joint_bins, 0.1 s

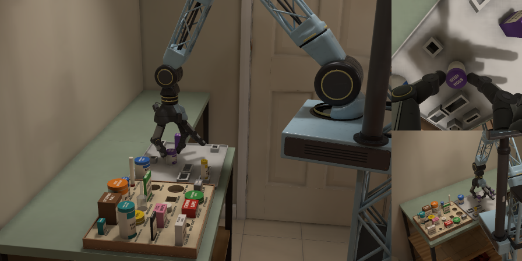R joints -2 36 3 120 -4 25 130, 615 49 58, 0 0 -100, -51 -86 0, 37, tips 0 -32 176, 30 124 157, 0 29 178, -30 119 162. Torso joints 516. Camera -118 1474 717, 38 -86 -34, -91 -40 -1

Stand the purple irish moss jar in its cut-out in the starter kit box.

128 128 128 128 128 128 128 36 128 128 128 128 128 129 128 126 127 128 128 128 128
